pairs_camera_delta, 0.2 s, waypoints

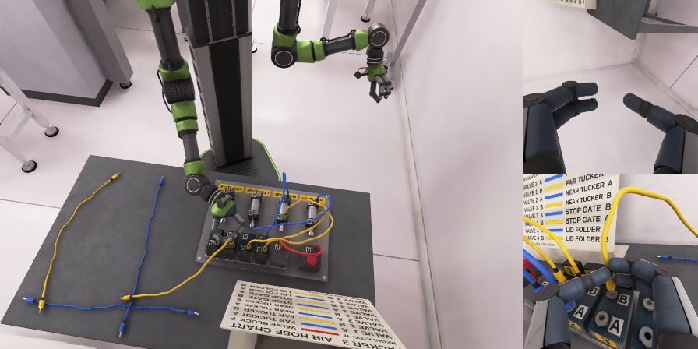R -103 221 978, 25 90 -37, -97 22 -11, 0, tips 0 -9 127, 12 5 132, -12 10 130. L 460 -284 1143, 17 99 -3, 1 3 100, 31, tips 0 24 129, 12 -24 130, -12 -24 130. Base. Camera 1073, 2 -51 -86

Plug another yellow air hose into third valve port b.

R: position x=+1 y=+5 z=+4 rotation rx=+0.1 ry=+0.1 rz=-0.2 thumb thumb_x=+0 thumb_y=+13 thumb_z=-9 index index_x=+0 index_y=-14 index_z=-10 middle middle_x=+0 middle_y=-11 middle_z=-7 | L: position x=+0 y=+0 z=+0 rotation rx=+0.0 ry=+0.1 rz=+0.0 grip=+1 thumb thumb_x=+0 thumb_y=+0 thumb_z=+0 index index_x=+0 index_y=+0 index_z=+0 middle middle_x=+0 middle_y=+0 middle_z=+0 | base forward=+0 left=+0 turn_left=+0.0
